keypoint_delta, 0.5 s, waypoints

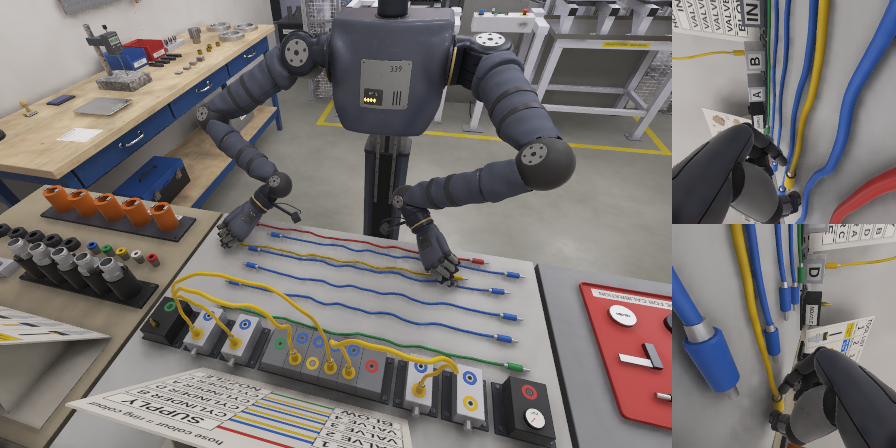R -341 662 631, -75 64 14, -23 -6 -97, 10, tips 14 29 124, 16 65 125, 7 44 74, -10 40 66, -21 39 60. L 263 661 486, 73 64 -23, 25 6 97, 20, tips 14 -23 124, 15 -72 125, 7 -44 74, -10 -40 65, -21 -39 59. Base. Camera 674, -3 70 72, 100 4 0

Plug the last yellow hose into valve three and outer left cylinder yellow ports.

R500501499501500505499499496t504498501i499500500m500500500r500500500l500501500 L500501499502500504499500496t503501500i501497501m500501500r500500500l500500499 B500500500
